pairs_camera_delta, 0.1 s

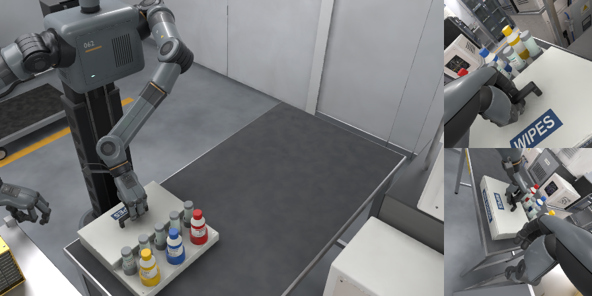R -526 193 1151, 0 79 62, 100 -3 4, 45, tips 17 16 123, 26 77 124, 6 78 124, -13 40 67. L -273 206 1282, 2 80 60, -66 -44 61, 0, tips 17 -45 120, 24 -54 123, 6 -45 119, -14 -43 56. Base. Camera 1039, 0 -78 -63

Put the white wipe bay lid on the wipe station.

R: position x=+0 y=+0 z=+0 grip=-1 thumb thumb_x=+0 thumb_y=+0 thumb_z=+0 index index_x=+0 index_y=+0 index_z=+0 middle middle_x=+0 middle_y=+0 middle_z=+0 ring ring_x=+0 ring_y=+0 ring_z=+0 | L: position x=+0 y=-1 z=+1 thumb thumb_x=+5 thumb_y=-31 thumb_z=-18 index index_x=-2 index_y=+19 index_z=-9 middle middle_x=+0 middle_y=+9 middle_z=-6 ring ring_x=+0 ring_y=+0 ring_z=+0 | base forward=+0 left=+0 turn_left=+0.0
